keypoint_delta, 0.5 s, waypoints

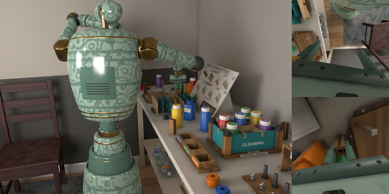R 215 464 1782, 0 100 0, -100 0 -6, 25. L -195 206 1639, 0 100 0, -100 0 9, 110. Base. Camera 1325, -1 27 96, 100 4 0

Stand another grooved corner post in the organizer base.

R493440495475500495525500505 L500500500500500500500500500 B500500500
